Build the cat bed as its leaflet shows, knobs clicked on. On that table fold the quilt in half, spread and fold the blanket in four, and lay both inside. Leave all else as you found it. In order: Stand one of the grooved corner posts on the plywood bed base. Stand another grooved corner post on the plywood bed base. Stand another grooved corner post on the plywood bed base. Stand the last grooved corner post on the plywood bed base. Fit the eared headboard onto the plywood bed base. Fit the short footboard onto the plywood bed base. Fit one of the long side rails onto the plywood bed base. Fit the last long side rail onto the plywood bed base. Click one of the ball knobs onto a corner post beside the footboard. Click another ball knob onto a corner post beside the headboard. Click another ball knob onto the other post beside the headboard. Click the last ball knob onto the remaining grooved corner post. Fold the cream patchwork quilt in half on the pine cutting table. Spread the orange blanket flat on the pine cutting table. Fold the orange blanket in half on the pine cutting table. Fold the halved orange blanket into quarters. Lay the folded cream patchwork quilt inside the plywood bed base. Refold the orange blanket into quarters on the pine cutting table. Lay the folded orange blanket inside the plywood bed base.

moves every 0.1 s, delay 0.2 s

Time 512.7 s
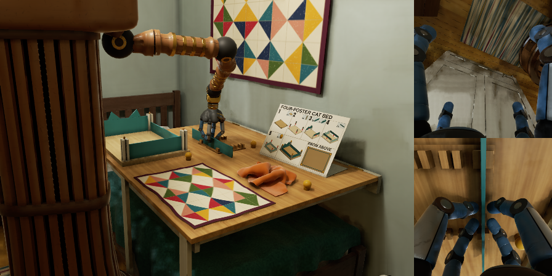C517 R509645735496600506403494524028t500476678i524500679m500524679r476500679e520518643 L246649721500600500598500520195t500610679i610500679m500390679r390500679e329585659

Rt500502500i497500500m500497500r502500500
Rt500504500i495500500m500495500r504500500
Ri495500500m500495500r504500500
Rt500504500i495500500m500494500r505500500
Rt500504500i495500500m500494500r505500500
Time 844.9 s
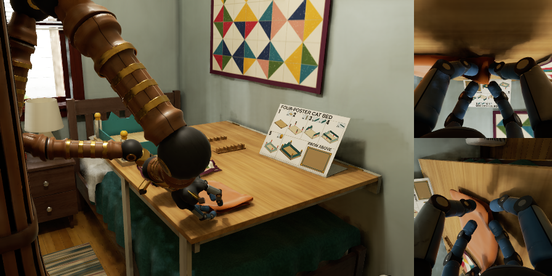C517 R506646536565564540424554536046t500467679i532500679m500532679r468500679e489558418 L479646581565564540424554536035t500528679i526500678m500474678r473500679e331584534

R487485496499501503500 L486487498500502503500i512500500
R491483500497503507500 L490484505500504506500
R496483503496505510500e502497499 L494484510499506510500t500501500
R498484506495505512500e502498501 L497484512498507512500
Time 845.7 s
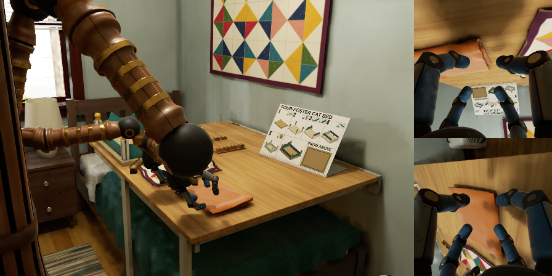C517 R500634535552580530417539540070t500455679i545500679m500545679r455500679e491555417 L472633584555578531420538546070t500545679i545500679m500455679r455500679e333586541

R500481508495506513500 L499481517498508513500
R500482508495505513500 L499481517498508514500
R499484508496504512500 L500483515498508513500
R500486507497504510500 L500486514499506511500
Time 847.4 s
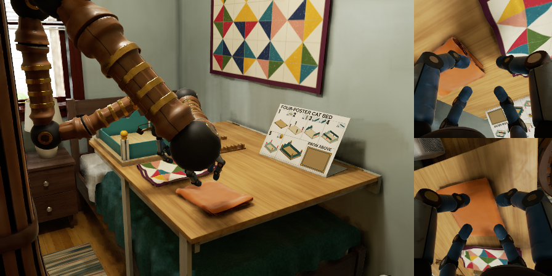C517 R500620541522597514413513548070t500455679i545500679m500545679r455500679e494557428 L472619597529594518424511564070t500545679i545500679m500455679r455500679e357590556

R504500503501501501500t500496500i505500500m500504500r495500500
R512500508502502502500
R520500513503503504500
R527500517504505505500
R533500521505506506500m500501500
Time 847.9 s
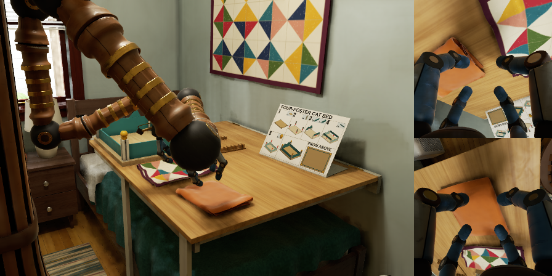C517 R504619543520597515414510550077t500452679i549500679m500548679r451500679e495557429 L472619597529594518424511564070t500545679i545500679m500455679r455500679e357590556

R537500523506506506500
R539500524507506506500
R539500524507506507500
R539499524507506507500
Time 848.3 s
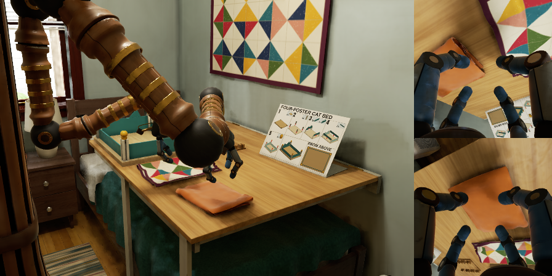C517 R517620551513597520418499557078t500451679i550500679m500549679r451500679e496557434 L472619597529594518424511564070t500545679i545500679m500455679r455500679e357590556

R539499523506506506500
R535500521506506505500
R530500519506505504500
R522499514504504503500
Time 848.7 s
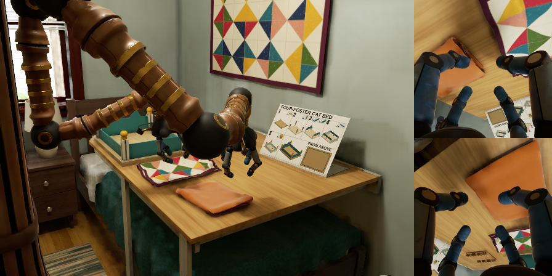C517 R535620561504596528425485564079t500451679i550500679m500549679r451500679e500555443 L472619597529594518424511564070t500545679i545500679m500455679r455500679e357590556

R514499509503503502500
R506500505
hold
R499500500
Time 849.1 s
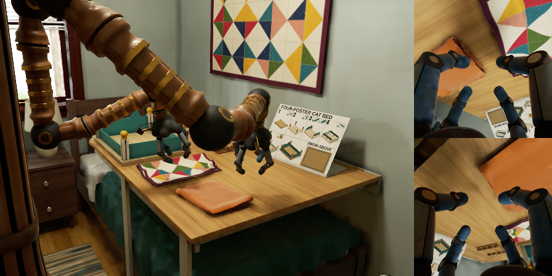C517 R546619568500594534430476567079t500451679i550500679m500549679r451500679e503553449 L472619597529594518424511564070t500545679i545500679m500455679r455500679e357590556

hold
R499500500
L500500500
L502498500499499499500
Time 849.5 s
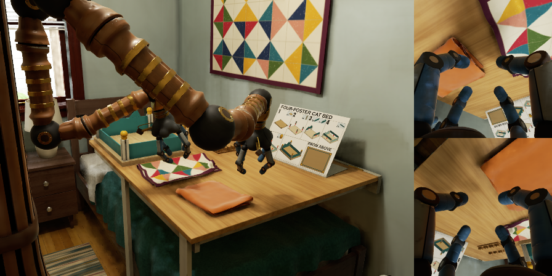C517 R546619568500594534430476567079t500451679i550500679m500549679r451500679e503553449 L472619597529594518424511564070t500545679i545500679m500455679r455500679e357590556

L506496498498497498500
L509494497498496497500
L513492496497496496500
L516489496496495495500
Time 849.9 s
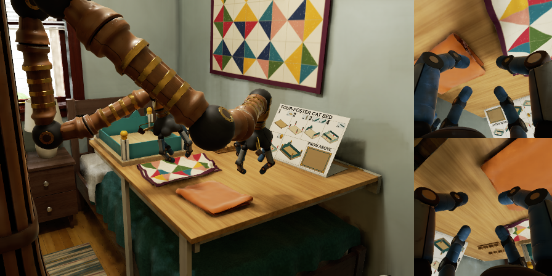C517 R546619568500594534430476567079t500451679i550500679m500549679r451500679e503553449 L475617596531594517422515561070t500545679i545500679m500455679r455500679e359590557

L519487495495493495500
L521486494494493495500
L523483494494492494500
L523481495493491494500e521497516
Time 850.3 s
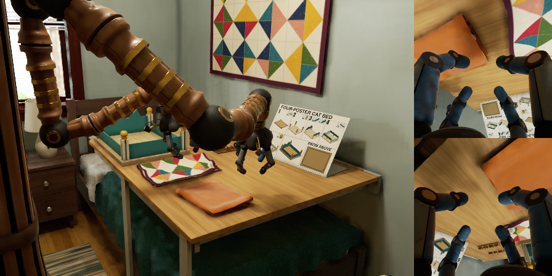C517 R546619568500594534430476567079t500451679i550500679m500549679r451500679e503553449 L484612593536592513418525551070t500545679i545500679m500455679r455500679e366590560

L523481495493491494500e521496520
L525478497492489493500e522495525
L523479498492489494500e522495527
L520480499492489495500e520494528
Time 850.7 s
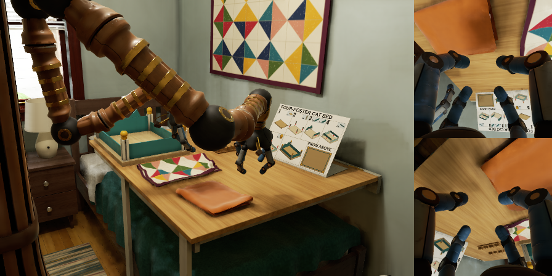C517 R546619568500594534430476567079t500451679i550500679m500549679r451500679e503553449 L495603590542590510414536535070t500545679i545500679m500455679r455500679e374588567

L518481500491489496500e519492530
L515483501491488496500e517490532
L512486503492488497500e514489535
L508489505492487499500e512488537
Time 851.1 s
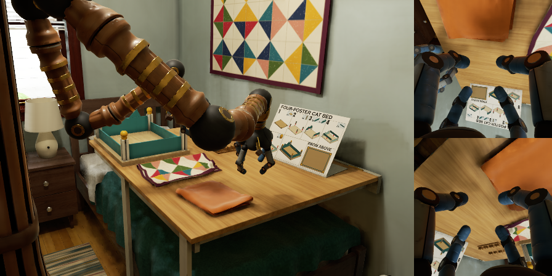C517 R546619568500594534430476567079t500451679i550500679m500549679r451500679e503553449 L504594590546589506412545514070t500545679i545500679m500455679r455500679e382585579

L504493507492487500500e510487539
L500497509493486501500e506486540
L496501512493486502500e503484541
L491505514493485504500e500483541
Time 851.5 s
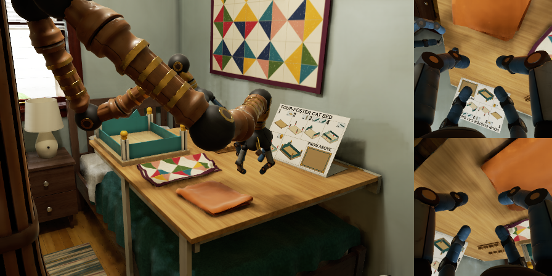C517 R546619568500594534430476567079t500451679i550500679m500549679r451500679e503553449 L507591592545589506411545493070t500545679i545500679m500455679r455500679e385582590

L486509516494484505500e498482541
L482513519495484506500e495481540
L478517521495484507500e492480539
L474519522496483507500e490480537
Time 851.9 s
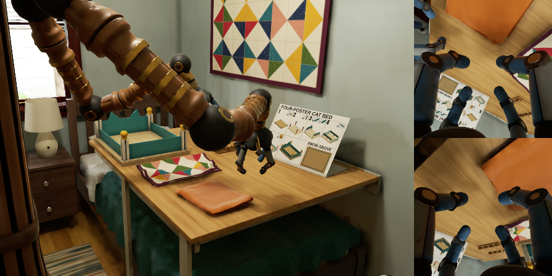C517 R546619568500594534430476567079t500451679i550500679m500549679r451500679e503553449 L503594598537592509413538467070t500545679i545500679m500455679r455500679e384576606

L471520523497483508500e488480535
L468521523497483508500e488480532
L466522524498483509500e486480530
L464522524499483509500e486480527
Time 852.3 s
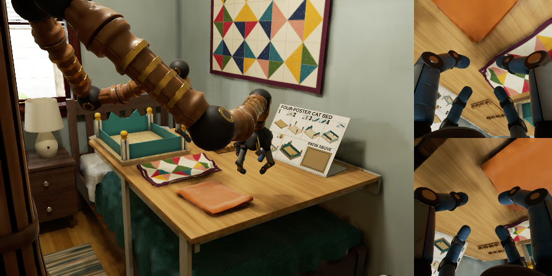C517 R546619568500594534430476567079t500451679i550500679m500549679r451500679e503553449 L489604610523597513424526441070t500545679i545500679m500455679r455500679e376567625

L463521523499483508500e485481524
L463519521499484508500e486483521
L464518519500486508500e487485519
L466516517500487507500e488486516
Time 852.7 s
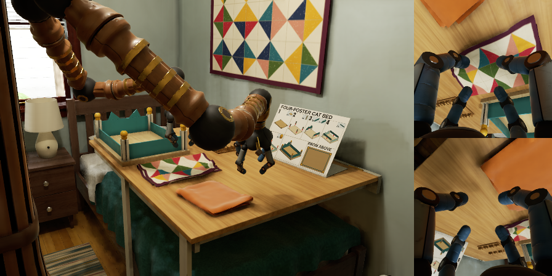C517 R546619569500594534430476567079t500451679i550500679m500549679r451500679e503553449 L473613621507598516439517422070t500545679i545500679m500455679r455500679e367560635

L468514515500488507500e489487513
L471512513501490506500e491488511
L476510510501492505500e493490509
L481507508500493504500e496492507
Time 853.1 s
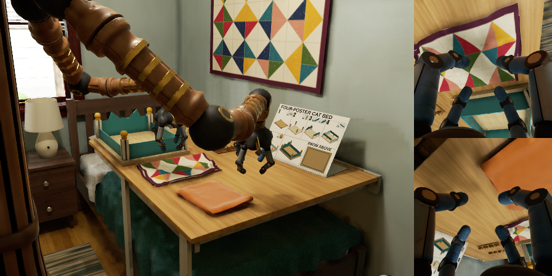C517 R546619569500594534430476567079t500451679i550500679m500549679r451500679e503553449 L460619628496598517452513413070t500545679i545500679m500455679r455500679e362556639

L486505505500495503500e498494506
L491503502501497502500e500497504
L496501501
hold
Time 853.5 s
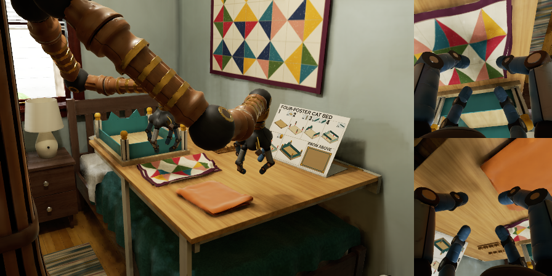C517 R546619569500594534430476567079t500451679i550500679m500549679r451500679e503553449 L452622631489598518460512409070t500545679i545500679m500455679r455500679e358552643

hold
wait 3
L500500498
hold
hold
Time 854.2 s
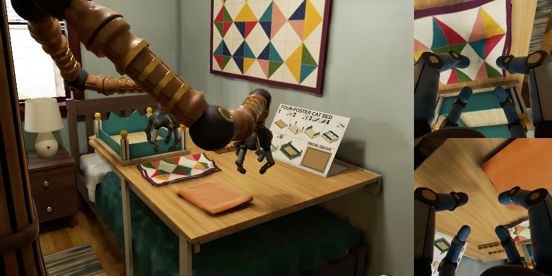C517 R546619569500594534430476567079t500451679i550500679m500549679r451500679e503553449 L452622632489598518460512409070t500545679i545500679m500455679r455500679e358552643

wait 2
L500500498 B500500501
L501500497500501500500 B501500503
L502501496 B501500505
L504501495500501500500 B502500506
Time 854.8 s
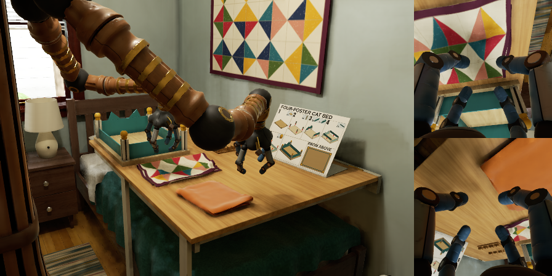C517 R546619569500594534430476567079t500451679i550500679m500549679r451500679e503553450 L452622631489598518460512409070t500545679i545500679m500455679r455500679e358553642

L504500494500502500500 B502500507
L505500493500502500500 B503499509
L506501491500502500500 B503499510
L507501490500502500500 B504500511
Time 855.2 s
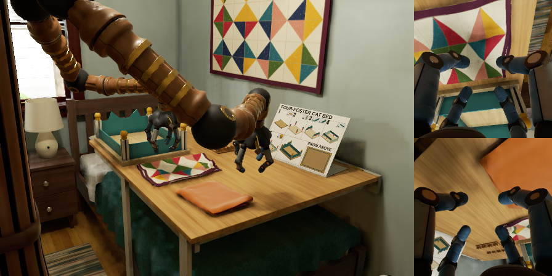C517 R545619573500594534428476566079t500451679i550500679m500549679r451500679e505553453 L452622631489598518459512409070t500545679i545500679m500455679r455500679e358553642

L508501490500503500500 B504500513
L509501490500503499500 B505500515
L509500488500503499500e513498501 B505499516
L510500487500504500500e515497502 B505499517
